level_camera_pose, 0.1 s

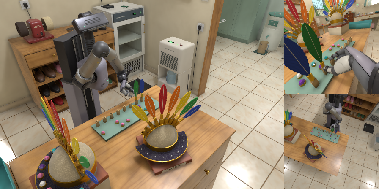R -71 756 1050, 73 50 -46, -54 0 -84, 13, tips 13 21 105, 13 58 105, 5 36 63, -8 34 55. Base. Camera 839, -1 58 81, 100 1 0
R482689513573550454446500416013t500500500i500500500m500500500r500500500 B500500500

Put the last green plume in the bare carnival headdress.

R484690512572551453446501416013
